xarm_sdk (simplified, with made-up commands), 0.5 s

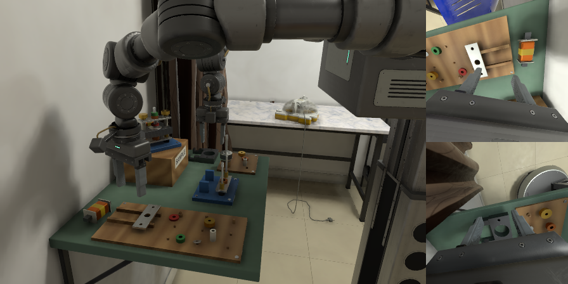R 466 -249 51, 0 0 -100, -99 10 0, 62. L 618 182 82, -1 0 -100, 85 -53 0, 66. Base. Camera 365 804 435, 9 -93 -35, -99 -10 2
right.set_servo_cartesian([466.1, -248.8, 51.3, 179.9, 0.0, -95.8])
right.set_gripper_position(476)
left.set_servo_cartesian([617.7, 181.6, 81.6, -179.8, 0.4, 58.0])
left.set_gripper_position(510)
base.move(0.0, 0.0, 0.0)

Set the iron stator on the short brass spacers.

right.set_servo_cartesian([471.5, -196.8, 50.8, 179.9, 0.0, -95.8])
left.set_servo_cartesian([684.8, 217.6, 63.5, -179.7, 0.0, 74.5])
